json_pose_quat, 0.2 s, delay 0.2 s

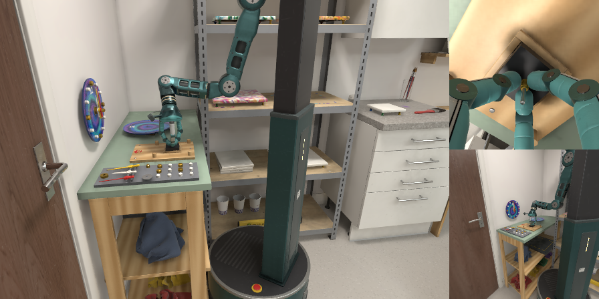R 313 244 906, -6 7 -100, 73 -68 -9, 9, tips 0 -13 152, 11 6 152, -11 6 152. Base. Camera -448 1109 1330, 47 -80 -38, -86 -50 0
{"arm": {"position": [0.313, 0.244, 0.906], "rotation": [0.043, -0.915, -0.400, 0.012], "gripper": 0.009, "thumb": [0.000, -0.013, 0.152], "index": [0.011, 0.006, 0.152], "middle": [-0.011, 0.006, 0.152]}, "base": [0.000, 0.000, 0.000]}

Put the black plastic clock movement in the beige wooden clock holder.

{"arm": {"position": [0.313, 0.244, 0.905], "gripper": 0.033, "thumb": [0.000, -0.022, 0.152], "index": [0.024, 0.014, 0.152], "middle": [-0.023, 0.014, 0.152]}}
